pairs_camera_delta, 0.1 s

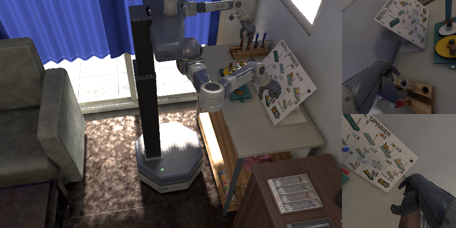R 480 -85 1457, 2 66 75, 99 -14 10, 33, tips 15 14 124, 15 79 125, 7 44 74, -10 40 66, -22 40 59. L 493 -486 1928, 1 65 76, -76 -49 43, 28, tips 15 -17 124, 15 -77 125, 7 -43 74, -10 -40 66, -21 -39 60. Base. Camera 2069, -2 -66 -75

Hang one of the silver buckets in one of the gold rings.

R: position x=+0 y=+0 z=+0 rotation rx=-0.1 ry=-0.1 rz=-0.1 thumb thumb_x=+0 thumb_y=+0 thumb_z=+0 index index_x=+0 index_y=+0 index_z=+0 middle middle_x=+0 middle_y=+0 middle_z=+0 ring ring_x=+0 ring_y=+0 ring_z=-1 little little_x=+0 little_y=+0 little_z=+0 | L: position x=+0 y=+2 z=+2 rotation rx=-0.2 ry=+0.2 rz=+0.2 grip=-1 thumb thumb_x=+0 thumb_y=-2 thumb_z=+0 index index_x=+0 index_y=+2 index_z=+0 middle middle_x=+0 middle_y=+0 middle_z=+0 ring ring_x=+0 ring_y=+0 ring_z=+0 little little_x=+0 little_y=+0 little_z=+0 | base forward=+0 left=+0 turn_left=+0.0
